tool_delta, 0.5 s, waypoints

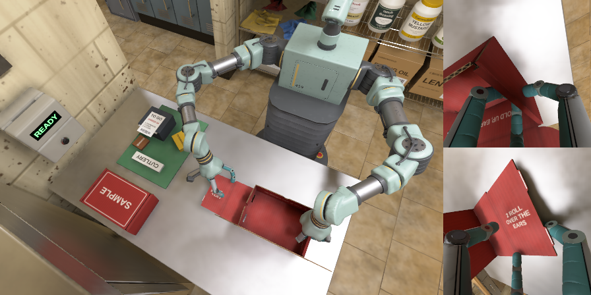R -60 951 346, 35 85 -38, 9 38 92, 70, tips 0 -43 146, 37 21 145, -37 21 146. L 230 917 151, -6 99 -13, 89 0 -45, 4, tips 0 17 132, 5 -4 132, -5 -4 132. Base. Camera 985, -6 88 48, 100 7 0

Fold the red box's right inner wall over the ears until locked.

R491487483504502509517t500493501i508506502m492505501 L504500503500495500508t500481486i478514475m522513476 B500500500
